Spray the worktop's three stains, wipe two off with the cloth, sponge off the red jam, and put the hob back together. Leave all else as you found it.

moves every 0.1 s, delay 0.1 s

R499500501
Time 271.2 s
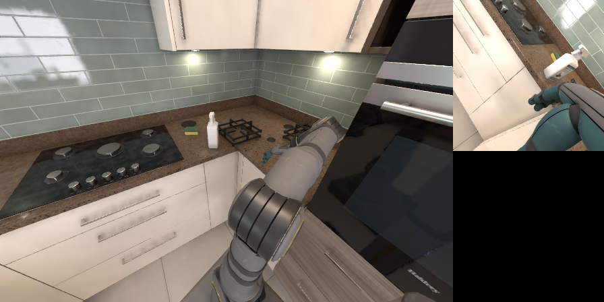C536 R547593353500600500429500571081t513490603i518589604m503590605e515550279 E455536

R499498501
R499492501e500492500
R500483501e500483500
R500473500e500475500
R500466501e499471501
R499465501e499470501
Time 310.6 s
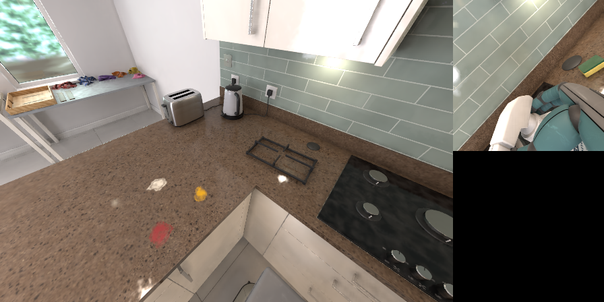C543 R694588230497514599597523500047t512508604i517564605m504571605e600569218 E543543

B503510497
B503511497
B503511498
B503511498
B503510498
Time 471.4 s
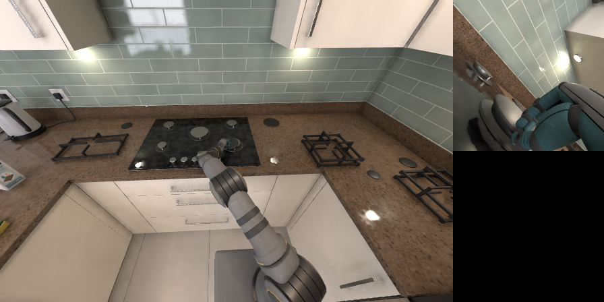C543 R501643414537576554543434562008t513528605i517545605m504551607e503588308 E497543

Rt500499499i500507500m499502498
Rt500495499i500511500m499506498
Rt500494500i500512501
R504505502499500500500i501510501m500505500
R503503502t500498500i501506501m500503500
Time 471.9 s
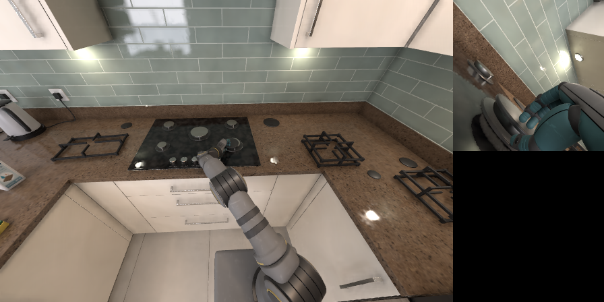C543 R501645414536576554543435562022t513523604i518557605m503557604e503588308 E497543

Ri500502500
Ri500499500
Ri500498500m500500501
Ri500498500m500499501
Ri500498500
Rm500499501
Rm500498501
Ri500498500
R501501500
R499500496
R497498493
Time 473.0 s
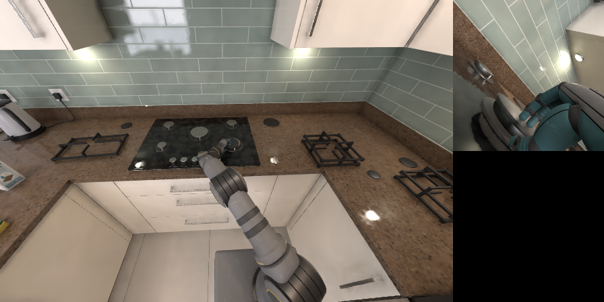C543 R501645414537576554543435563023t513522604i518556606m503558606e503588308 E497543

R498493494m501497500
R500489498
R504489505i500500499m500499499
R508492510
R510496513i500501500
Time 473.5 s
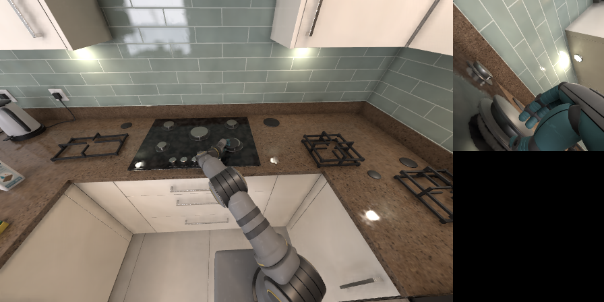C543 R501642413536576553543435563021t513522604i518555605m504556605e503586307 E497543

R511498514m500501500
R509499510
R505498505
R499492496
R493483488
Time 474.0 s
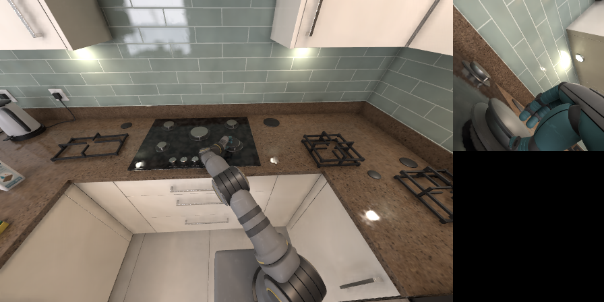C543 R504641417536576553543435563023t513522604i518556605m504557605e504587308 E497543

R490474485
R491469486
R494475491
hold
hold
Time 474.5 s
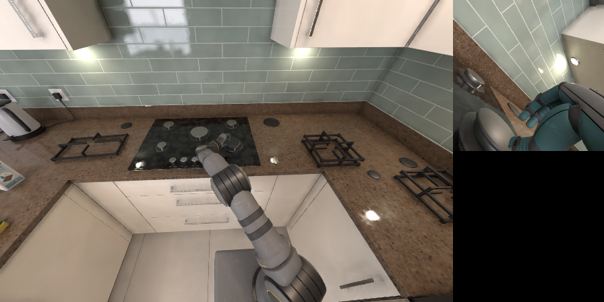C543 R501633413536576554543435563022t513522604i518556605m504557605e504581305 E497543

hold
hold
hold
R499502506500496500500
R496504512500492500500
R495506516500489500500
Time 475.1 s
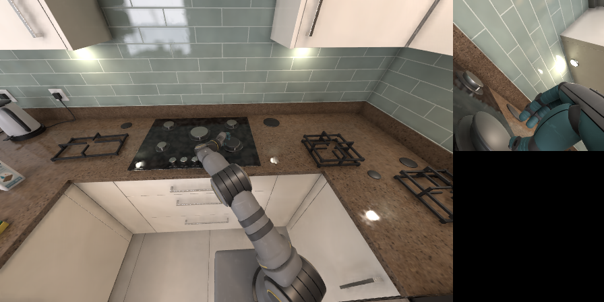C543 R500632413535576554541435564022t513522604i518556605m504557605e504580305 E497543

R495506517500489500500
R497505512
hold
R500501503500498501500
hold
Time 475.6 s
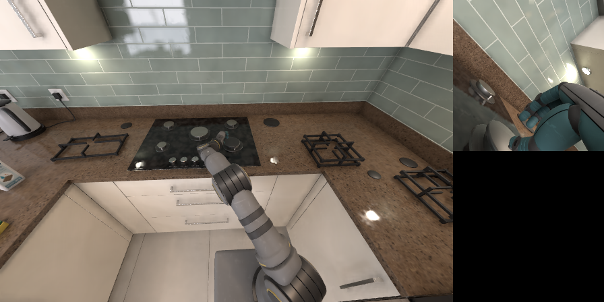C543 R498634418530576557535435568022t513522604i518556605m504557605e505582306 E497543

hold
hold
R500508501
R499517502
R500522504
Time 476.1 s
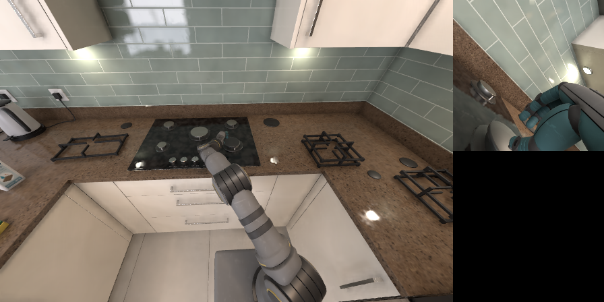C543 R498635418529576558535436568022t513522604i518556605m504557605e505582306 E497543

R502521505
R506515506
R509508507
hold
R505500503
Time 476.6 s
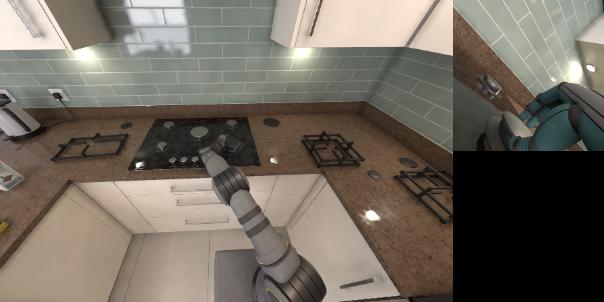C543 R499641420529576558535435568022t513522604i518556605m504557605e504587308 E497543

R500493499
R496485496
R495477496e504486495
R496473496e506484495
R498478498
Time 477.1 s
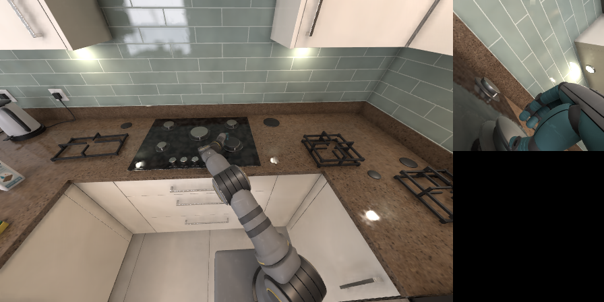C543 R498637420529576558535436568022t513522604i518556605m504557605e505585308 E497543

R500486499
hold
hold
hold
hold
hold
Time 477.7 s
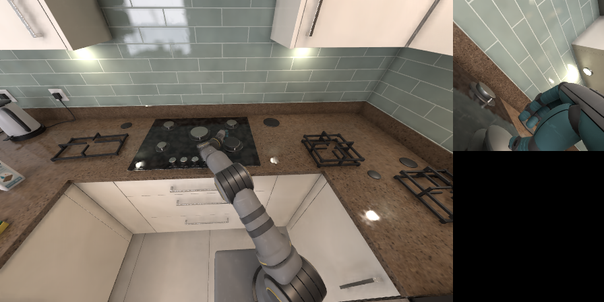C543 R498633419529576558535436568022t513522604i518556605m504557605e506582307 E497543

R501488500
R501478500
R501470500
R501471500
R501478500
hold
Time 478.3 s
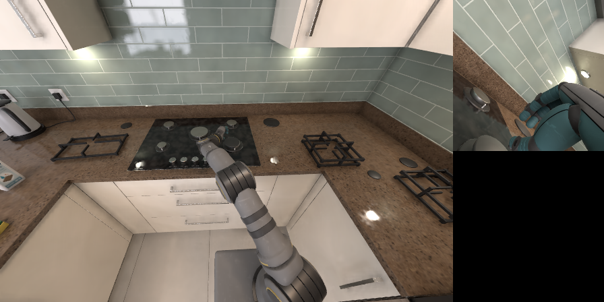C543 R498626419529576558535435568022t513522604i518556605m504557605e507579306 E497543

hold
hold
hold
hold
B505497500
B514492500
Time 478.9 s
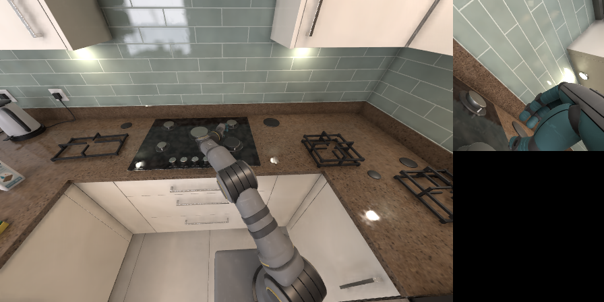C543 R498623419529576558535436568022t513522604i518556605m504557605e508578305 E497543

B525485500
R502501503 B535479499
B544474499
B550470499
B555468500
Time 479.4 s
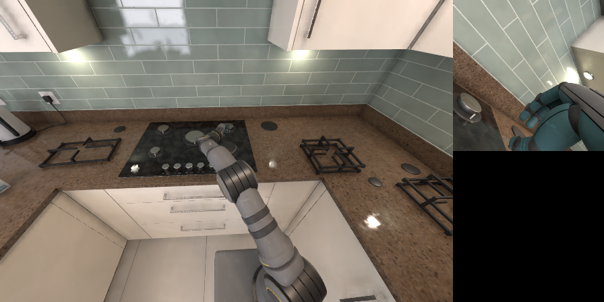C543 R498622419529576558535435568022t513522604i518556605m504557605e508578306 E497543

B558466500
B560465499
B559465499
B556467499
B550470500
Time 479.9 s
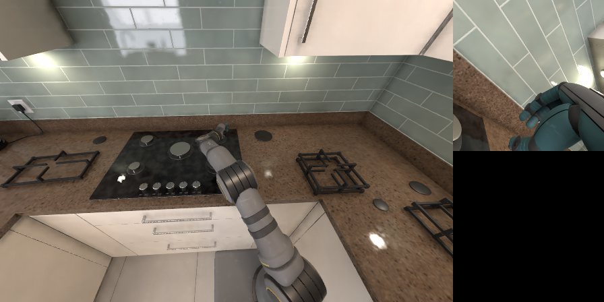C544 R497623419529576558535436568022t513522604i518556605m504557605e509578308 E497543

B544474500
B536479500
B527484499
B516490499
hold
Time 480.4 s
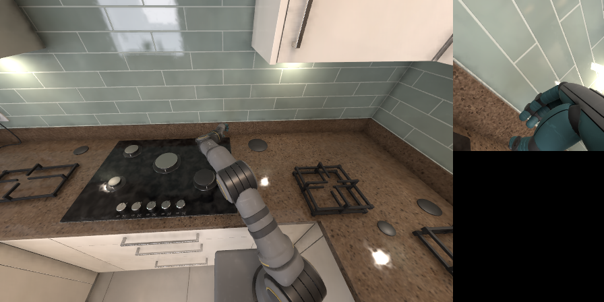C544 R497623419529577557535436568022t513522604i518556605m504557605e508578305 E497543

R500498498
hold
hold
hold
hold
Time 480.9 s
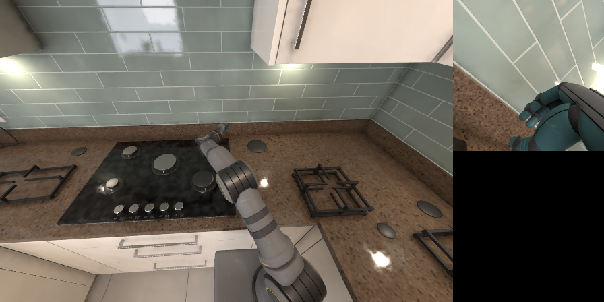C543 R498623419529576558535436568022t513522604i518556605m504557605e508578305 E497543

hold
Rt507503500i500506501m500502501
Rt528516496i501525499m500512504
Rt541532485i503546490m499539501
Rt535545471i504553478m500561486
Rt511549463i503535481m500556477
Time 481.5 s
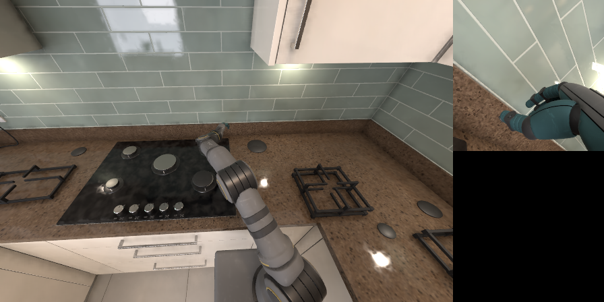C543 R498623419529576558535436568036t554549592i521600598m503595607e508578305 E497543

Rt493538470i502518486
Rt494519482i501507493
Rt496507493i500500499m500502498
Rt499501499i499483509m500489508
Rt501498503i497463510m501467514
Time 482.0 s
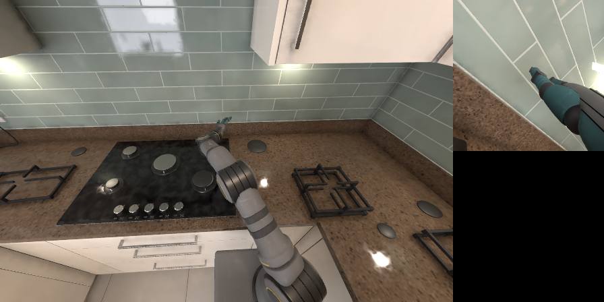C543 R498623419529576558535436568024t552585561i522616585m503627588e508578305 E497543

Rt502495505i498459504m501452507
Rt503496504i498470496m500459499
Rt502497503m500478495
Ri500493496m500491496
Rt500499500i500497498m500496497
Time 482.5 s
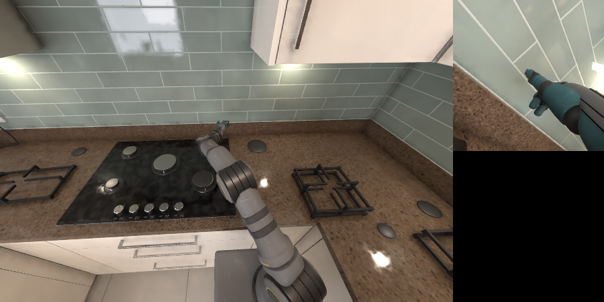C543 R498623419529576558535436568000t554581567i519570590m504574596e508578305 E497543

hold
R510503503498498500500
R522508506496496500500
R538515511493494499500
R551520515490492499500
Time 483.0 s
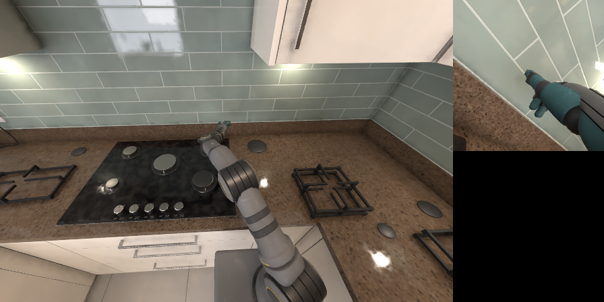C543 R501624420528578557533437570000t554580567i519568588m504571593e509578306 E497543

R558523517488491498500
R562524518487490498500
R562525518488489498500
R563525518488489497500
R562525518488489497500
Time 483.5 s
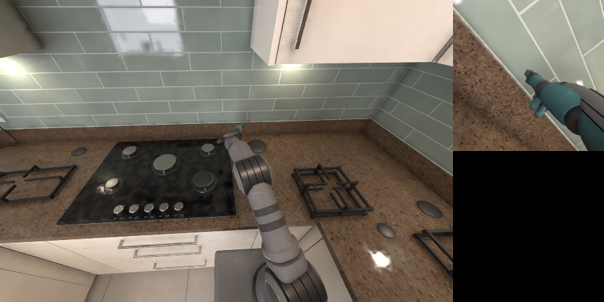C543 R524634427524585546521449584000t554580567i519568588m504571593e520577311 E497543

R562525518488489497500
R556523517489490497500
R549519515491492497500
R535513511494494498500
R521507506
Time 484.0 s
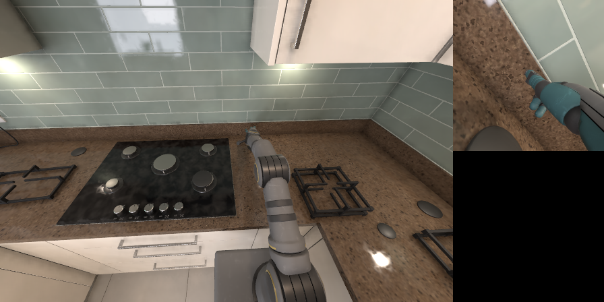C543 R544643433523590536508461592000t554580567i519568588m504571593e536584318 E497543

R510502503
hold
hold
hold
R500508504500504497500
R499517508500507494500
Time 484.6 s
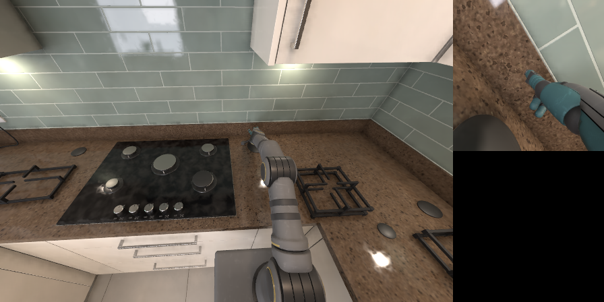C543 R547644434522591536507462592000t554580567i519568588m504571593e539585319 E497543

R498526511500510492500
R498529512501510492500
R498527509501508493500
R499523504501506495500
R499516491499503497500
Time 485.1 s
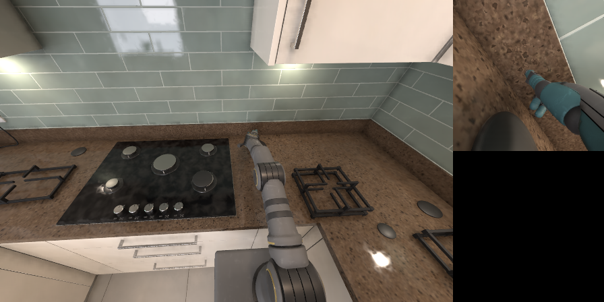C543 R547652437533588533513461591000t554580567i519568588m504571593e534597323 E497543

R501508477
R502503465497500500500
R504500457497500500500e482453481
R505500454496501500500e483456479
R505500452496501500500i500498500
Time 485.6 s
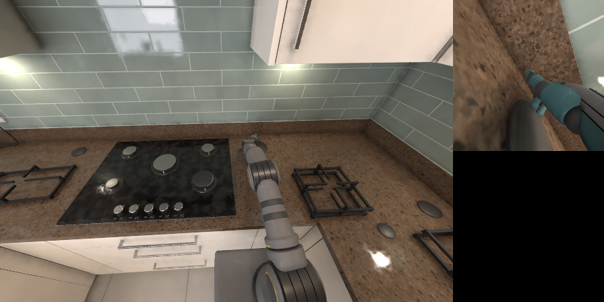C543 R546656430536588531514462591000t554580567i519569588m504572593e529590320 E497543

R504500452496501500500
R504500453496501500500i500497500m500498500
R503500453496501500500
R504500453496501500500
R503500453495500500500
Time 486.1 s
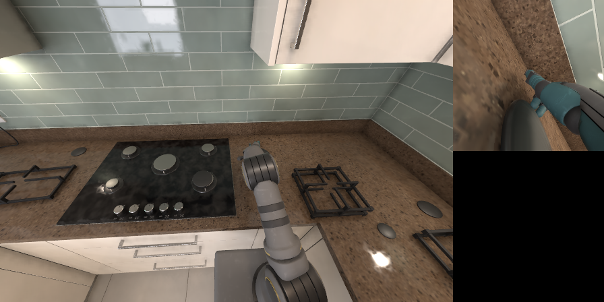C543 R548656412537589527515466593000t554580567i519568588m504571594e524576311 E497543

R503500453m500499499
R503500454496500500500i500497500
R503500454496500500500
R503500454496500500500
R503500454495500500500
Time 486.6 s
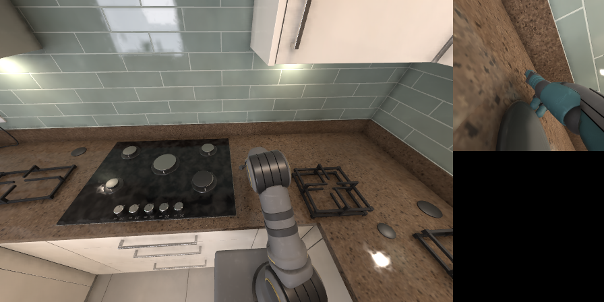C543 R549655395537590523514470594000t554580567i519568588m504570593e525565303 E497543

R503501454i500498499m500500501
R503501455495501500500
R503501456496501500500
R503500460496500500500
R503500471497500500500
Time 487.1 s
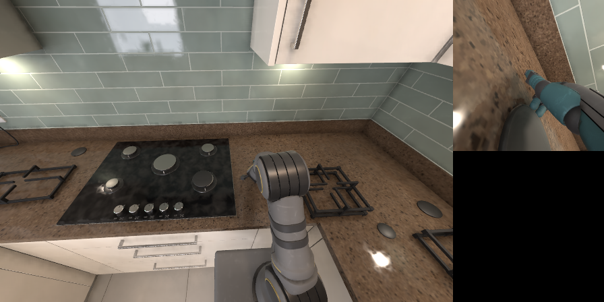C543 R550655378537591519515475596000t554580567i520567587m504571594e528558294 E497543

R502500484
R501495496i500499501
R500490504m500498499
R500482507
R500475508i500501500m500499500
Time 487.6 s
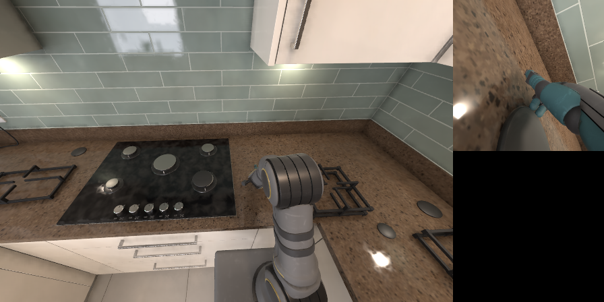C543 R550654371537591516514477596000t554580567i520566588m504571593e530555289 E497543

R501472505m500501500
R501472503
R500479502i500501500
R500488501
hold
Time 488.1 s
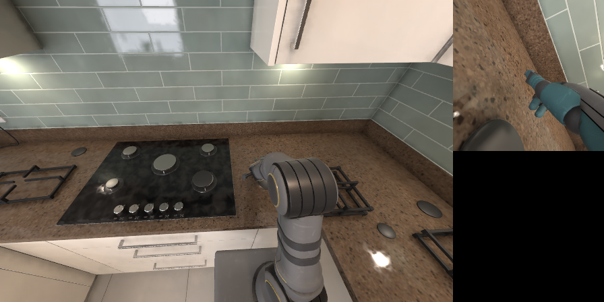C543 R550645373537591516515477596000t554580567i520567588m504571593e531552284 E497543

hold
hold
hold
R501489500
R501479500
R501471501
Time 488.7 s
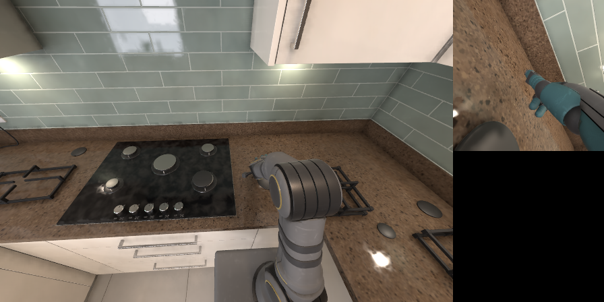C543 R550643373537591516515477596000t554580567i520568588m504571593e532551283 E497543

R500471500
R500478501
hold
hold
hold
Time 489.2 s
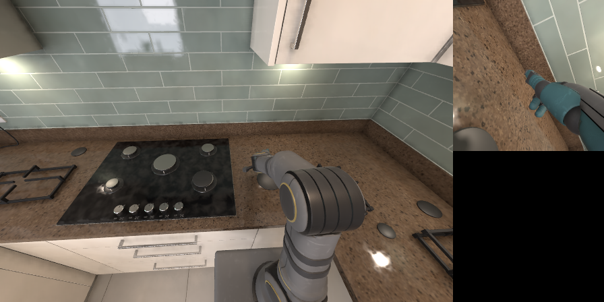C543 R550634373537591516515477596000t554580567i520568588m504571593e534549277 E497543

hold
hold
E499500
E483500
E455500
E419500
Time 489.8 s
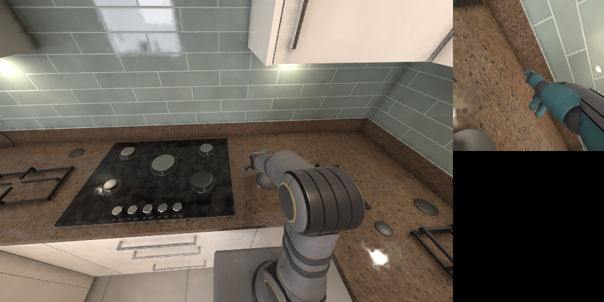C543 R546634374537591517512477597000t554580567i520568588m504571593e533549277 E496543

E388500
E367500
E362500
E373500
E399500
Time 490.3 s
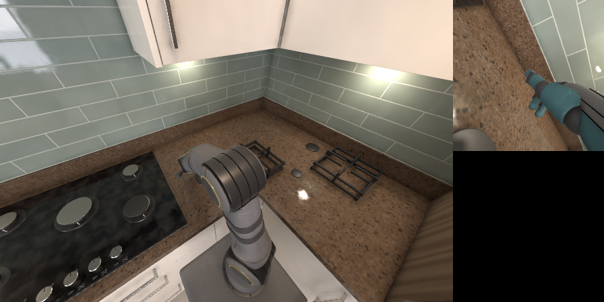C543 R446634370518591536450477583000t554580567i520568588m504571593e495549286 E458543

E436500
hold
hold
hold
hold
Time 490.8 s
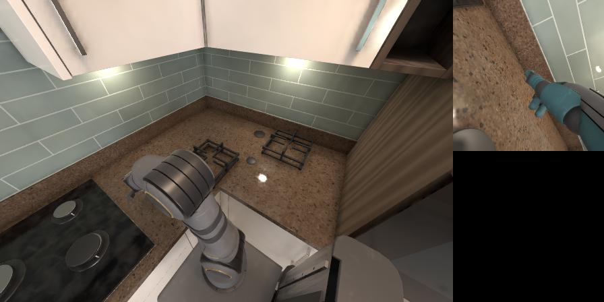C543 R416634355510591539433477570000t554580567i520568588m504571593e483549284 E445543

hold
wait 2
B500505500
B499516500
B498529500
B497541501
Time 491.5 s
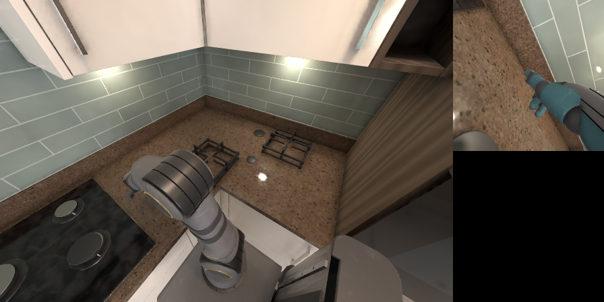C544 R415634354510592539433477570000t554580567i520568588m504571593e482549283 E445543

B497551501
B497558501
B496564500
B496567500
B496568501
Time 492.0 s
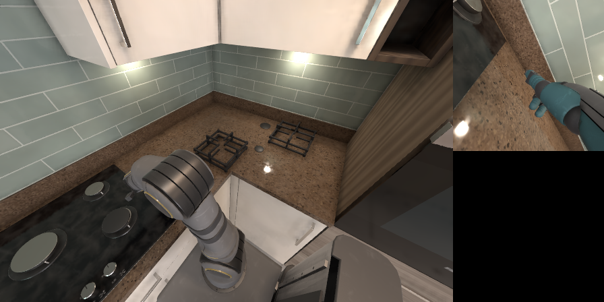C543 R416634354510591539433477570000t554580567i520568588m504571593e484549286 E445543

B496566501
B496562501
B497555500
B498546500
B498535500
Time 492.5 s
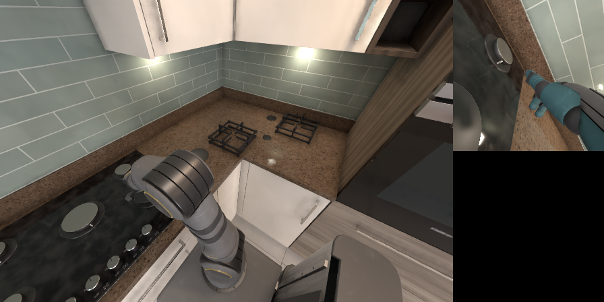C543 R416634355510591539433477570000t554580567i520568588m504571593e484549286 E445543

B498523501
hold
hold
R501500502
hold
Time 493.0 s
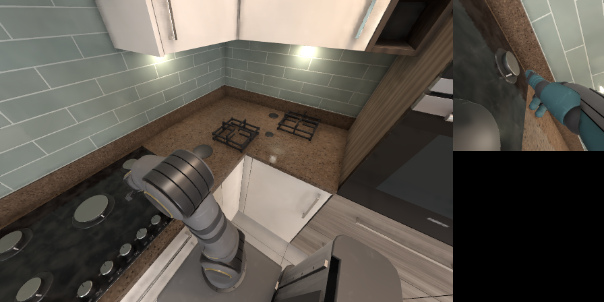C543 R416634354510591539433477570000t554580567i520568588m504571593e482549283 E445543

hold
hold
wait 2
Rt505494504i500502504m500500501
Rt510473518i499508512m500504504
Rt499447532i498516515m500509508
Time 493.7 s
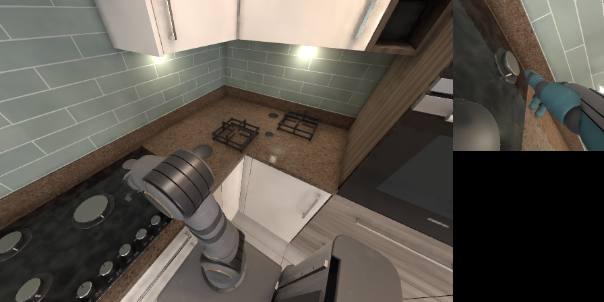C543 R416634354510591539433477570000t555579568i520568589m504571593e483549284 E445543

Rt469428533i498516511m500515510
Rt454438521i499509505m500514508
Rt460461507i500503501
Rt478478498i500502500
Rt490489497
